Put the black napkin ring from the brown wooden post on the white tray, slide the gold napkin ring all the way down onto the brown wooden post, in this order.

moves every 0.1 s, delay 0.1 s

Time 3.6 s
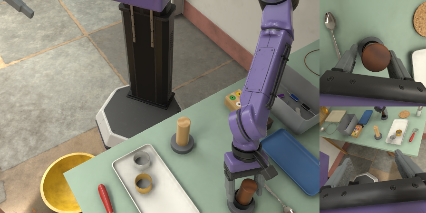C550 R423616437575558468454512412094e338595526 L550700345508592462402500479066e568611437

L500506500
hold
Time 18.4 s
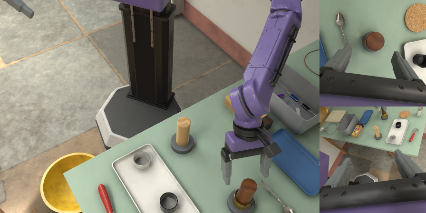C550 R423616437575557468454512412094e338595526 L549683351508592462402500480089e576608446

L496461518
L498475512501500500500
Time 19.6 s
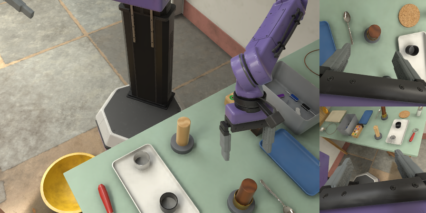C550 R423616437575558468454512412094e338595526 L547668358508592462402500480094e581611453

hold
hold
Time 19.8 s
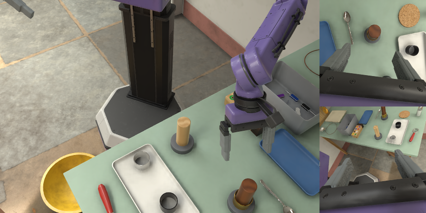C550 R423616437575558468454512412094e338595526 L547668358508592462402500480094e581611453

done
